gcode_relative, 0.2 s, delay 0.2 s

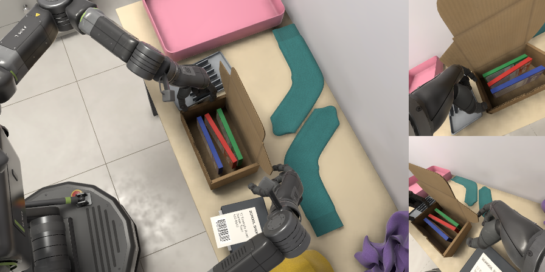R 666 -73 145, -35 52 -78, 90 41 -13, 40, tips 15 9 125, 15 85 125, 6 43 75, -10 40 66, -21 39 60. L 565 183 86, 3 -25 -97, -99 -13 0, 41, tips 15 -8 124, 15 -84 125, 7 -43 74, -10 -40 66, -21 -39 59. Base. Camera 456 -319 1206, 8 34 -94, 97 -24 0

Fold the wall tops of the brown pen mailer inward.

T1 G91 G1 X-17.1 Y1.5 Z-1.7 A-1.5 B-1.7 C-1.4 S39.9
T2 G91 G1 X0.0 Y0.0 Z0.0 A0.0 B0.0 C0.0 S37.8
T2 M100 (thumb) -0.1 -1.3 -0.6
T2 M100 (index) 0.5 -1.1 -0.3
